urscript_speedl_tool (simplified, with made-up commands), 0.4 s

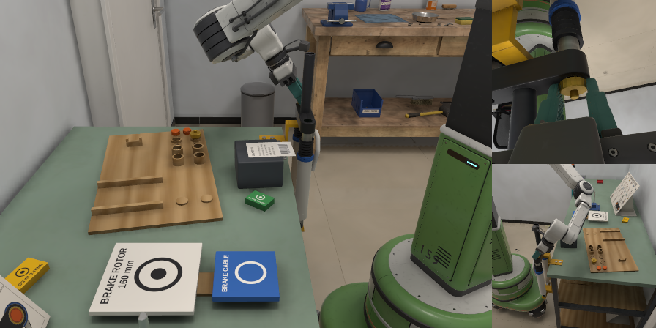R 171 446 1187, 57 82 -7, 12 0 99, 30. Base. Camera 558, 0 49 87, 100 0 0

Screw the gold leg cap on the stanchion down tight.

speedl(in_tool([-0.001, 0.002, 0.000, 1.10, 0.01, 1.58]), a=5)
rq_move(200)
set_base([0.000, 0.000, 0.000])
